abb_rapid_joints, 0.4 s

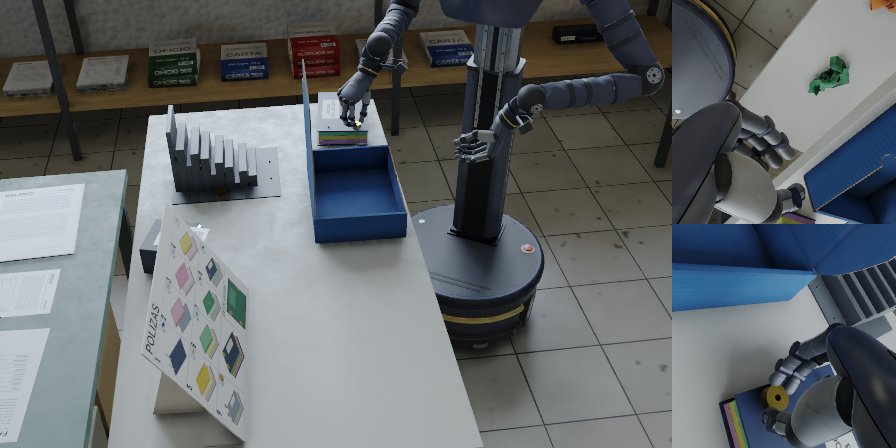R joints -37 13 2 133 -8 -64 33, 302 -287 870, 0 -1 -100, 93 -36 0, 19, tips 15 28 124, 24 62 125, 6 62 125, -10 43 56, -22 41 51. L joints 8 42 -47 118 49 -52 157, 389 42 915, 33 -92 -21, 7 -20 98, 24, tips 15 -28 124, 21 -66 125, 4 -66 125, -12 -67 122, -28 -69 109. Torso joints 822. Base. Camera 2092 494 2046, -71 -34 -62, -42 91 -2
T_ROB_R: MoveAbsJ [-37.3,13.2,1.6,133.4,-7.9,-63.7,32.5], vmax, fine, tool0;
T_ROB_R: g_MoveTo 19.0;
T_ROB_R: Set_thumb [15.4,27.9,124.3];
T_ROB_R: Set_index [23.7,61.7,125.3];
T_ROB_R: Set_middle [6.3,62.0,125.1];
T_ROB_R: Set_ring [-10.0,42.9,56.1];
T_ROB_R: Set_little [-21.7,41.5,51.2];
T_ROB_L: MoveAbsJ [8.3,41.9,-46.7,118.2,48.6,-52.1,157.1], vmax, fine, tool0;
T_ROB_L: g_MoveTo 23.8;
T_ROB_L: Set_thumb [15.3,-27.6,123.9];
T_ROB_L: Set_index [20.8,-66.4,125.1];
T_ROB_L: Set_middle [3.9,-66.4,125.3];
T_ROB_L: Set_ring [-12.3,-66.6,121.9];
T_ROB_L: Set_little [-27.9,-69.2,108.7];
Set_torso [822.3];
Set_base [0.0,0.0,0.0];

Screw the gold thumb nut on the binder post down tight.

T_ROB_R: MoveAbsJ [-37.9,14.4,1.5,133.6,-6.7,-62.9,31.7], vmax, fine, tool0;
T_ROB_R: g_MoveTo 23.6;
T_ROB_R: Set_thumb [15.5,24.7,124.4];
T_ROB_R: Set_index [24.0,64.4,125.2];
T_ROB_R: Set_middle [6.4,64.8,125.2];
T_ROB_R: Set_ring [-10.3,42.3,56.2];
T_ROB_R: Set_little [-21.0,40.7,51.8];
T_ROB_L: MoveAbsJ [8.3,41.9,-46.7,118.2,48.6,-52.0,157.0], vmax, fine, tool0;
T_ROB_L: g_MoveTo 24.0;
T_ROB_L: Set_thumb [15.4,-27.4,124.0];
T_ROB_L: Set_index [20.7,-66.5,125.1];
T_ROB_L: Set_ring [-12.2,-66.6,121.8];
T_ROB_L: Set_little [-28.0,-69.2,108.7];
